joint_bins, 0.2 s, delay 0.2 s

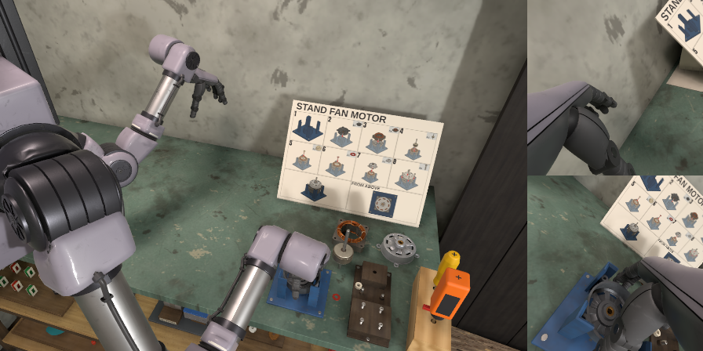R joints -10 27 121 34 -71 -11, 419 -324 58, 0 -1 -100, 91 41 0, 96, tips 15 -10 124, 26 104 125, 5 104 125, -11 41 60, -27 38 54. L joints 34 -17 99 -17 -96 -3, 597 177 235, 0 0 -100, -100 0 0, 96, tips 15 12 123, 26 -105 124, 5 -106 125, -16 -106 122, -40 -102 103. Torso joints 738. Base. Camera -51 -602 810, 58 50 -64, 66 -75 2

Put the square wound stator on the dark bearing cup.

139 114 136 108 108 145 255 128 128 128 128 128 128 128 128 128 128 128 129 128 128 128 128 128 128 128 128 128 255 128 128 128 128 128 128 128 128 128 128 128 128 128 128 128 128 128 128 128
